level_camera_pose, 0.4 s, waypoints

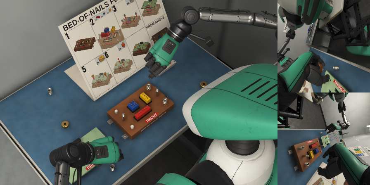R 37 1014 866, -43 89 14, -38 -4 -92, 21, tips 15 22 124, 15 73 125, 6 43 74, -10 40 66, -21 39 59. L -107 1081 570, -5 91 42, -99 2 -17, 19, tips 15 -23 124, 15 -70 125, 6 -44 75, -10 -40 66, -21 -39 60. Camera 1156, -1 80 61, 100 1 0
R509753466457589514462496408021t500500500i500500500m500500500r500500500l500500500 L473770392495591542401502483019t500500500i500500500m500500500r500500500l500500500

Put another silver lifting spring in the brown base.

R509754466i500499500r500501499l500500499 L475784392498589545401503489019m499500499l499500500
